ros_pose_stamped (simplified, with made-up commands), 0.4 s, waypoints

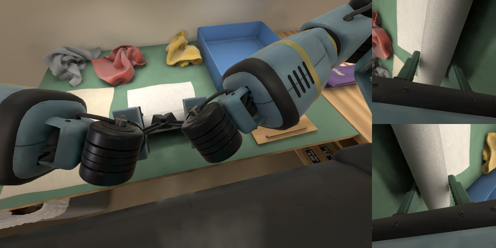R 445 -77 46, 67 -2 -74, 74 -1 67, 52. L 442 68 48, 66 -1 -75, -75 0 -66, 52. Base. Head -12 58. Camera 213 -14 389, 52 -11 -85, -21 -98 0
right_pose: {position: {x: 0.4449, y: -0.0775, z: 0.0465}, orientation: {x: 0.664, y: 0.657, z: 0.248, w: 0.258}}
right_gripper: {position: 0.0524}
left_pose: {position: {x: 0.4417, y: 0.0678, z: 0.0481}, orientation: {x: -0.661, y: 0.663, z: -0.252, w: 0.246}}
left_gripper: {position: 0.0524}
base: {forward: 0.0000, left: 0.0000, turn_left: 0.000}
head: {pan: -0.210, tilt: 1.011}

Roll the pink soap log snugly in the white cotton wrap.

right_pose: {position: {x: 0.4396, y: -0.0770, z: 0.0413}, orientation: {x: 0.657, y: 0.645, z: 0.272, w: 0.279}}
right_gripper: {position: 0.0498}
left_pose: {position: {x: 0.4362, y: 0.0679, z: 0.0433}, orientation: {x: -0.650, y: 0.655, z: -0.275, w: 0.269}}
left_gripper: {position: 0.0496}
base: {forward: 0.0000, left: 0.0002, turn_left: 0.000}
head: {pan: -0.209, tilt: 1.010}
